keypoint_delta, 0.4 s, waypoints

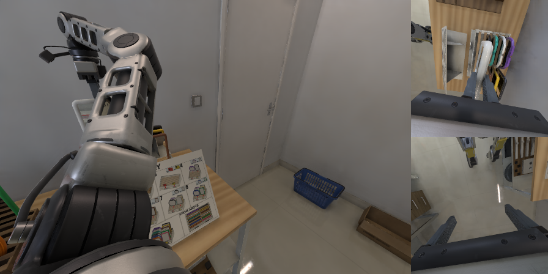R 295 159 -20, 0 100 0, -57 0 82, 110. L -371 91 488, 0 100 0, -48 0 88, 15. Base. Head 55 25. Camera 564, 0 42 91, 100 0 0

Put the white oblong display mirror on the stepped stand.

R500500500 L601523585506500486494500514 B500500500
